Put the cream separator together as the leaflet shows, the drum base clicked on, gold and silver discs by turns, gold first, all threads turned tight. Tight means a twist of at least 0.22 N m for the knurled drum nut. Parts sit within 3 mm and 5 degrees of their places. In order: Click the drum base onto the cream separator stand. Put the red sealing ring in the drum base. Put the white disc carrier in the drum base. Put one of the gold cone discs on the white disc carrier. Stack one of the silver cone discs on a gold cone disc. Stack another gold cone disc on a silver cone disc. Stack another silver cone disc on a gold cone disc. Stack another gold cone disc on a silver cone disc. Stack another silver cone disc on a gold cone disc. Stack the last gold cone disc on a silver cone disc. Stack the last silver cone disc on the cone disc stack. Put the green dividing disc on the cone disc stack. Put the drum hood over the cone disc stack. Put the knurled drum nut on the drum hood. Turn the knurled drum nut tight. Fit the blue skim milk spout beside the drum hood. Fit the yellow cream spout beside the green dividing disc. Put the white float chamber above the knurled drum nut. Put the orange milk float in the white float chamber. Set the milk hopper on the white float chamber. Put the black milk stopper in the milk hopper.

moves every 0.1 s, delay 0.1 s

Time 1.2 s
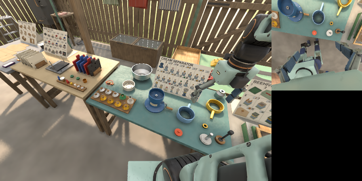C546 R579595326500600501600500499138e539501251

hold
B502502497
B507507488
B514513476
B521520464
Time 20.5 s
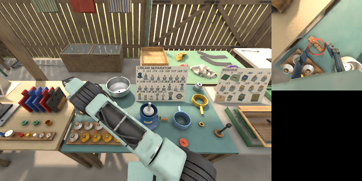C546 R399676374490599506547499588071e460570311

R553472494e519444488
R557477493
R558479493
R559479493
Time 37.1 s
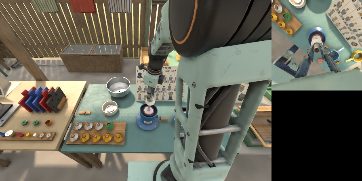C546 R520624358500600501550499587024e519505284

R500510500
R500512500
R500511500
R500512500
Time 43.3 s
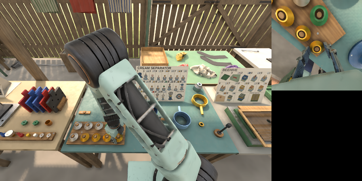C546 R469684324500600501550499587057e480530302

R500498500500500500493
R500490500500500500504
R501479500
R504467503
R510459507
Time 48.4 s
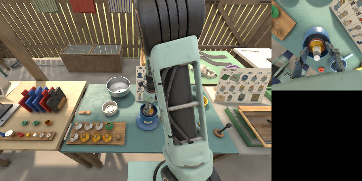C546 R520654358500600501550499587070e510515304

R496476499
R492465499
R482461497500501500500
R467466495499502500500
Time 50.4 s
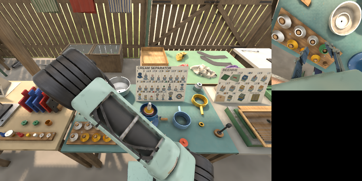C546 R436672345500600500564500577070e467537294

R493504499500501501500
R497501500
hold
hold
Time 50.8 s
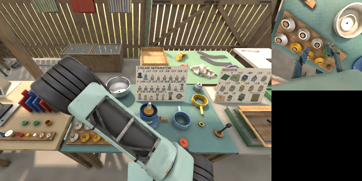C546 R432674344500600501565500576070e465540293

R500500500
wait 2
R501510500
R501520501
R501522501
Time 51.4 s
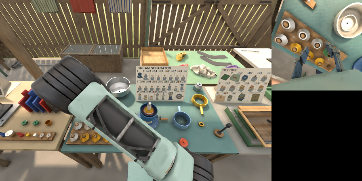C546 R432675344499600501565500576070e464541294

R500516501
R500511499
R500507499
hold
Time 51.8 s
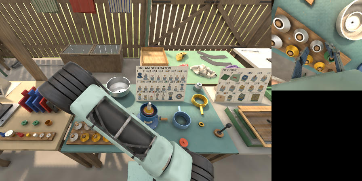C546 R432683345500600501565500576070e462546297

hold
R500500500
hold
R500500500500500500481
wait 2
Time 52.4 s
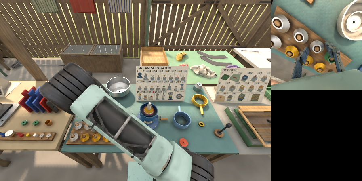C546 R432684344499600501565500576070e462546297

hold
hold
hold
R500499500500500500494
R500490500e500495493
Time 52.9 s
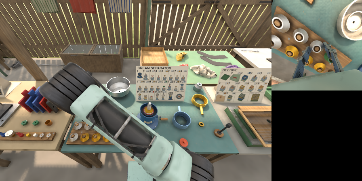C546 R432684344499600501565500576056e462546297

R501480500e503488490
R506469501
R513461503
R527461505
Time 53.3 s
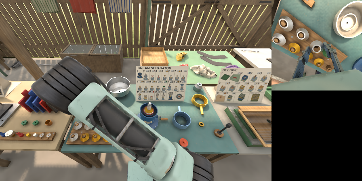C546 R434673345499600501565500576056e464541294

R540465506
R548470508
R551473509
R552475509
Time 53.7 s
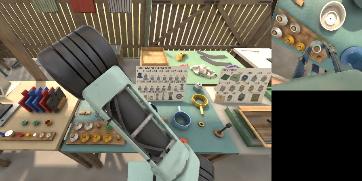C546 R452659348499600501565500576056e477527292

R551476508e528479496
R552475509
R551476509
R552476509
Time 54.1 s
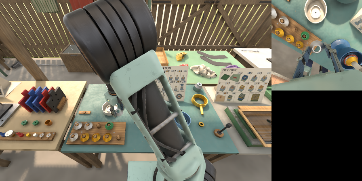C546 R474648351499600501565500576056e491516291

R552476508
R551475509
R552476509
R551480509e520492495
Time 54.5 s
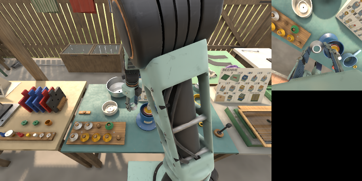C546 R497637354499600501565500576056e504510289

R549485508
R541492507
R532497506
R518500503
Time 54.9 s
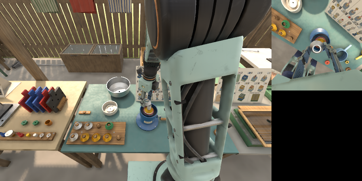C546 R516632357499600501565500576056e512507288

R509501501
R504501501
R502501501
hold
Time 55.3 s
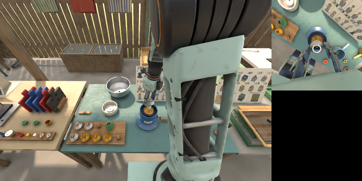C546 R520632358500600501565500576056e514507289

R500500500
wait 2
R500509500
R500519500
R500524500
